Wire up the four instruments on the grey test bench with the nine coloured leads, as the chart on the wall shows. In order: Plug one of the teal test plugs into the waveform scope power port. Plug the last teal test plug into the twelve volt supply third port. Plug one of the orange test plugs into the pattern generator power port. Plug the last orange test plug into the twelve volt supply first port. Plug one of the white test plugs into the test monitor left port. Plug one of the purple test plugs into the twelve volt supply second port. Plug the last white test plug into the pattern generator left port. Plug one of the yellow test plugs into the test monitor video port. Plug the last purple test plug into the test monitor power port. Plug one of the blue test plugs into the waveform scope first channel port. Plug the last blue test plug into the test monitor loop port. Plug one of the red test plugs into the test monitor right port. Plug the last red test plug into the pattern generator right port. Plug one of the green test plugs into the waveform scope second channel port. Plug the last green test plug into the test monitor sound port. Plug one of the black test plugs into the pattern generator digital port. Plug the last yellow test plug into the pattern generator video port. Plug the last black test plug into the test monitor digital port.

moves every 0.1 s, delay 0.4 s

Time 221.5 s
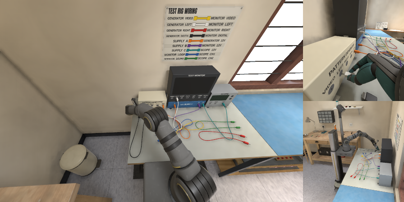C545 R491666395502574567600499498000t511531604i514549606m506537553e504589313 E497545

hold
hold
hold
hold
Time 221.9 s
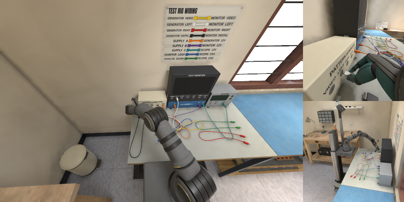C545 R491666396502574567600499498000t512530604i514549606m506537553e504590313 E497545

hold
R499500502501497501500t507528487i507469482
R497500502501495501500t508535480i509462474
R497500503t508536479i509462473
R498501505
R498501506
R499501507
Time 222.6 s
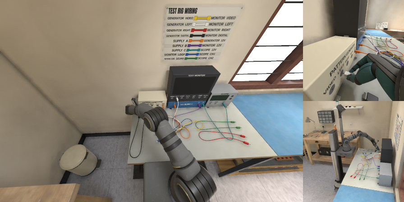C545 R491666396501574568600500499000t513530604i513548606m506537553e505589312 E497545

R499501508
R499500508
hold
hold
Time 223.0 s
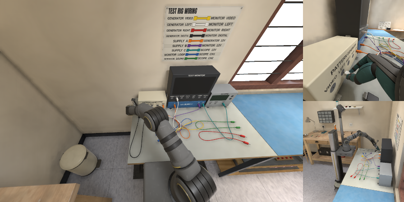C545 R490666396499573568600500502000t514531604i513548606m506537553e504589313 E497545

hold
R500501507
R500501508
hold
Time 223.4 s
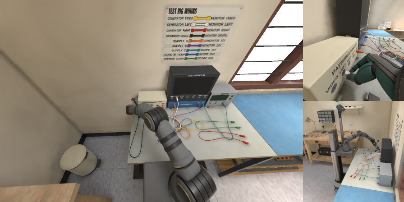C545 R490666397499574568600500501000t513531604i513549606m506537553e504590313 E497545

R500501508t505536478i509462474
R500501508
hold
hold
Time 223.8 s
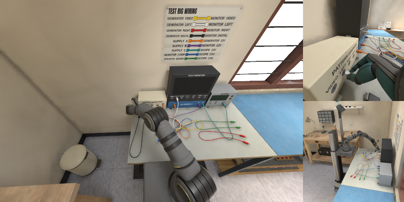C545 R490666398499574568600500501000t513531604i513549606m506537553e505590314 E497545

hold
R498500506
R498500508
R498500509
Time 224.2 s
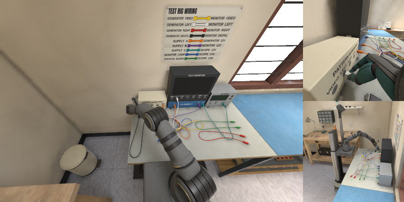C545 R490666398499573568600500501000t510532604i513549606m506537553e505590314 E497545

R498501509
R499501508500499500500t511535479
hold
hold
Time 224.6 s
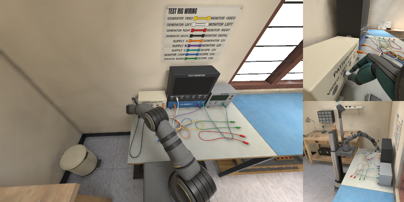C545 R490666399499573568600500501000t509532603i513550606m506537553e505590314 E497545

Rt510535479
hold
R498501507
R497501507
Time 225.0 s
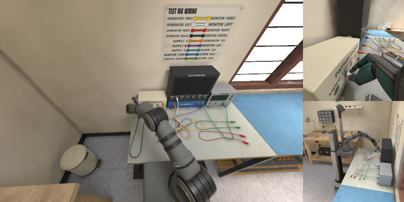C545 R490666399500574568600499501000t507533603i513550606m506537553e505591314 E497545

R496501507
hold
R496502507
Rt514534480
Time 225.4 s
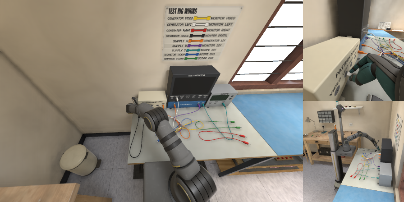C545 R490666400500574568600499501000t505533603i513550606m506537553e505591314 E497545

hold
R497502506
hold
hold
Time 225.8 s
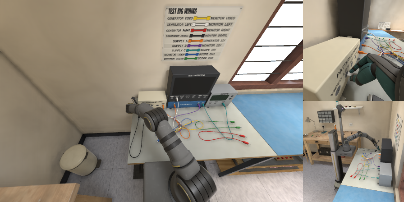C545 R490666400500574568600499501000t504533602i513550606m506537553e504592314 E497545

R496502503500498501500t512531483i508463477
R496502501t512529485i507465480
R495502501t512527487i507467482
R495502502500498501500t511526487i506468482
Rt510525488i506468483
R496502505t509525489i506469484
R496501506t509524489
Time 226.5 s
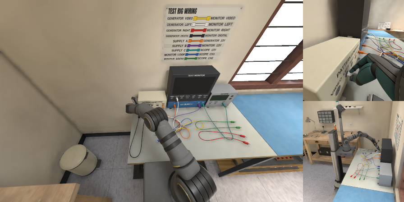C545 R490666399500573568600499501000t505533603i513550606m506537553e504591314 E497545

R496502507
Ri506470485
hold
Rt509523490
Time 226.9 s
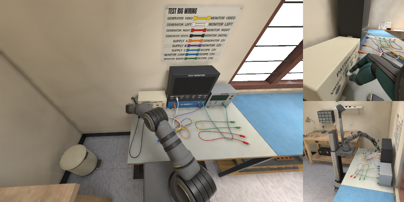C545 R489666400499573568600500502000t506533603i513550607m506537553e504592314 E497545

Rt508523490
hold
Rt509527486i507466481
R498502503t511533481i509461475
R499502501t511534480i509460473
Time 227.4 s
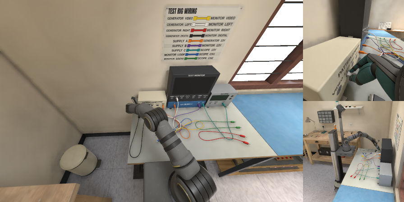C545 R489666400499573568600499502000t506533603i513550606m506537553e504592314 E497545

R500502499
R500501498
R500501498
Rt511535479i508461474
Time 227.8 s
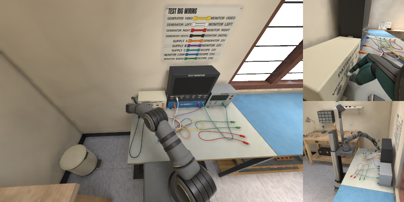C545 R489666400499573568600500502000t505533603i513550606m506537553e504592314 E497545

hold
hold
Rt505520492i503478490
R499500500500500500500t500499500i500499500
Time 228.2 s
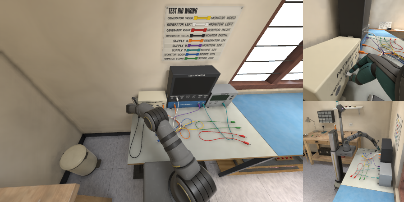C545 R490666399499573568600500502000t506532603i514549606m506537553e505590313 E497545

Ri500501500
Rt500499500i499501500
Rt500498500i499501499
R500498499t500497500i499501499
R501488490t503492500i499506498m500500502
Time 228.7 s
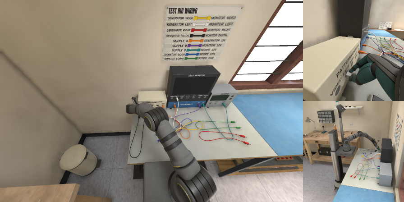C545 R490666399499573568600500502001t506531604i514551607m506537553e505591313 E497545

R503476480500498500500t505488500i500512498m500499506
R512471472500490500500t505490500i499510499
R523473469501480500500t504494501i500504501m500500505
R532480470501472500500i500500501m500500504
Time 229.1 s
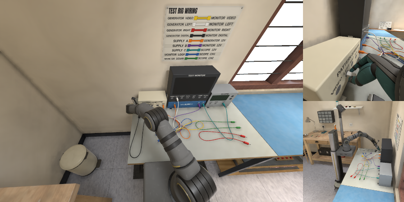C545 R490666399499573568600500502004t506528604i513553606m506537553e505589313 E497545

R535487472501468500500
R536492474500466500500i500499500
R535495475499466500500t501500500
R534497475499466500500
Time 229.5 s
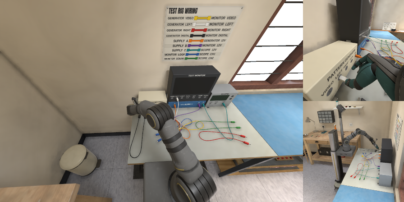C545 R494656390489572568599500517020t511518604i513563605m506536560e512571304 E497545

R533498476499467500500
R532499477499468500500
R531499478500468501500
R530499479500467501500
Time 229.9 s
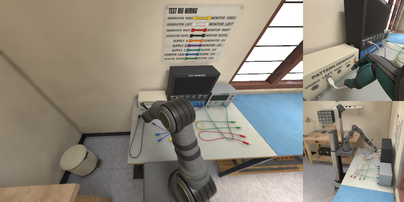C545 R505653381462571559584499554019t512517605i513562606m506536562e523558294 E497545

R529499480500467501500
R529499480500467501500
R530500480500466501500
R531501479500464502500
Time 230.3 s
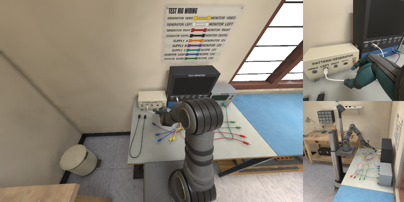C545 R515652373443571541558499582019t513517605i513562606m506536562e537555290 E497545

R532502479499463502500
R532503478499463502500
R532504478499464501500
R532506478499464501500
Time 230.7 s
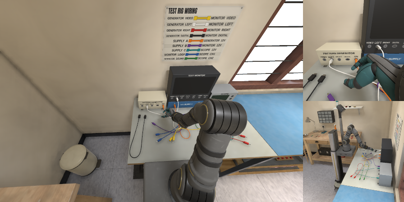C545 R525652365431571516522499597019t513517605i513562606m506536562e548556290 E497545

R532507478499464501500
R531509479499464501500
R530510479499464502500
R528512479499466502500
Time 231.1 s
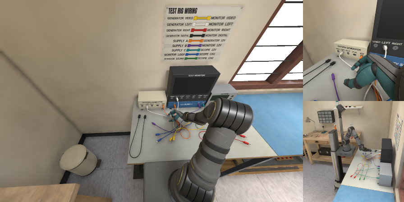C545 R535653356430570486480500598019t513517605i513562606m506536562e557561296 E497545

R523515480499470501500
R515518483500477501500
R506520488
R500518492500494500500
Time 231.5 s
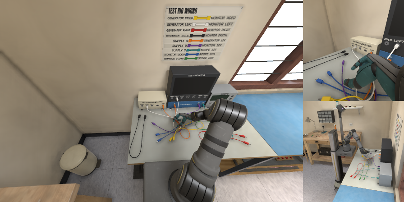C545 R546656347441569457441500581019t513517605i513562606m506536562e563570304 E497545

R498511496
hold
hold
hold
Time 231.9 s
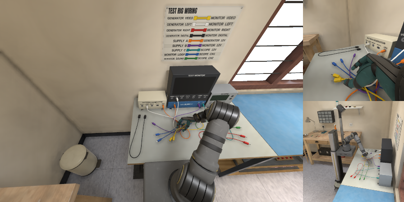C545 R552663341453568444423500564019t513517605i513562606m506536562e565577308 E497545

R493501492501495500500t500503500i500497500
R487504484501490499500t500504499i500495499
R480507475502484499500t501514497i502486497m500500499e492493499
R477509470502482499500t500503500i500497500m500500501e491493499
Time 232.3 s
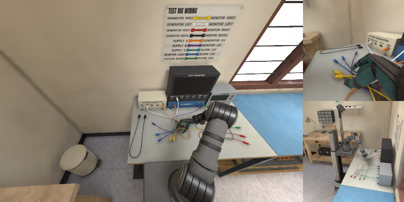C545 R551665340454568444423500563019t513517605i513562606m506536562e565577308 E497545

R476512468502481499500t501509498i501491498m500500499
R477515470502482499500t500495501i499505501m500500501
R482518477501485499500i499505501
R488518484501490499500t499494501
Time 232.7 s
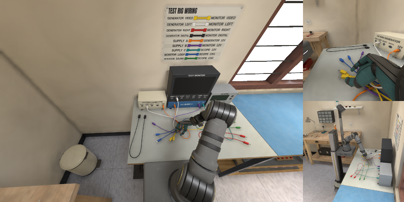C545 R546667333463570439414500551006t513526603i514552604m506536561e563575308 E497545

R493517492
R497514497
R500510503500499500500
R502505508
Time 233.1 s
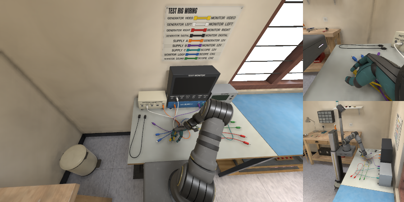C545 R540673324476571434406500534012t513522604i513557605m506536562e560575310 E497545

R501501512
R500500515
R500500516
R501500515
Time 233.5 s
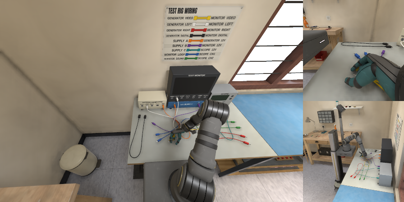C545 R539677324477571434405500532013t513521604i513557605m506536562e560578312 E497545

R502500514i500501500
R503500512
R503500509
Ri499501500
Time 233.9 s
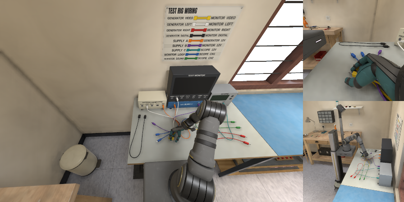C545 R539677329478571434405500532013t513521604i513557605m506536562e559580314 E497545

R502500502
R501500501
hold
hold
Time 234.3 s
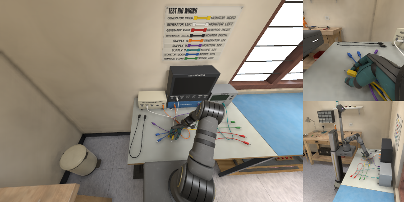C545 R540677332478571434405500532013t513521604i513558605m506536562e559582315 E497545

hold
R499500503t500502500i500498500
R498500504t500504500i500495500
R497500504
Rt500503500i500495500
Rt500503500i500495500
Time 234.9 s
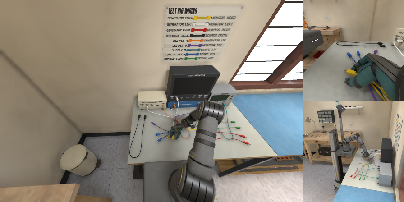C545 R540677333477572434405500532013t513521604i513558605m506536562e559582315 E497545

R500497501t500503500i500495500
R501483501500501500500t500503500i501495500
R501467503500504500500t500503500i501494500e500478486
R503459510500514500500t500503499i501495498
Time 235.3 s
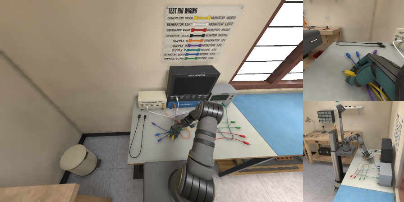C545 R539677334478572434405500532006t513525604i513551605m506536562e559582315 E497545

R505460518499525501500t501510496i502489495m500500498
R506465523499533501500t502518493i503484492m500500497
R506469525499536501500t502519493i503484492
R506474525499537501500i502484493m500500497
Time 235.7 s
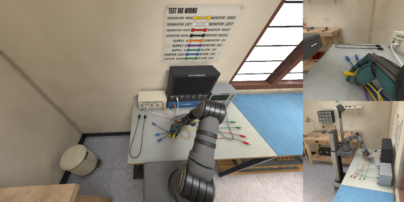C545 R540668335474572435407500538003t513526605i514548606m506536562e559577311 E497545

R506478525499538501500t503517494m500500497
R506482524500538501500
R505486524500538501500t504517494m500500497
R504490523500537501500
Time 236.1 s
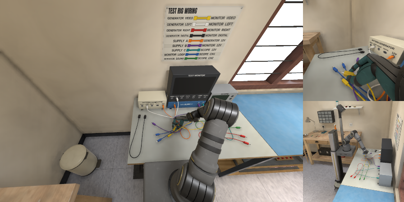C545 R541657344450571451430500571001t512528604i513547605m506536559e559568303 E497545

R504493523500537501500
R503495522500537501500m500500498
R503496522500537501500
R502498521500537501500
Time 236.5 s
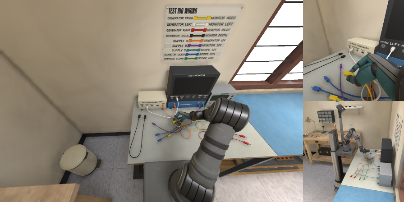C545 R542652353432570478469500595001t512528604i514547605m506537556e557562296 E497545

R502498520500537500500m500501499
R501498519501538500500
R501498519501538500500
R500498518500537501500
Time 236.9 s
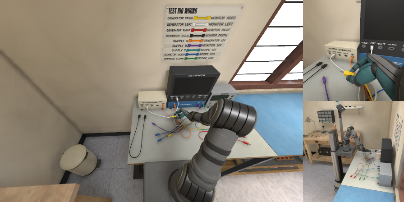C545 R543650362428569509513500599001t513528604i514547605m506537554e553557291 E497545

R499498518500537501500
R498496517500537500500
R498495517500538500500
R498492516501538500500
